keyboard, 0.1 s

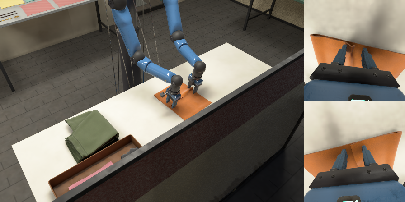R 125 1220 1249, -11 99 13, -62 -17 76, 46. L 283 1219 1396, -11 98 14, 62 18 -76, 46. Base. Camera 1246, 0 69 72, 100 0 0

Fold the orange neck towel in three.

R> d1 r5 s1 L> d1 r5 s1
